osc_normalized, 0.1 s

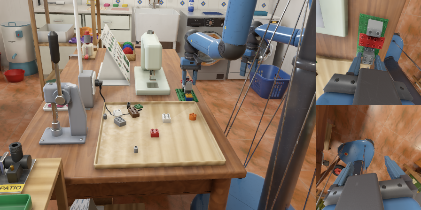R 253 -222 882, 0 0 -100, 0 -100 0, 94. L 397 81 849, 0 0 -100, -62 -78 0, 41. Base. Camera -458 1115 1353, 65 -63 -43, -68 -73 4

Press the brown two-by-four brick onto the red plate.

[0.000, 0.000, 0.000, 0.000, 0.000, 0.000, -1.00, 0.001, 0.025, 0.073, 0.000, -0.002, -0.014, -0.61, 0.000, 0.000, 0.000]
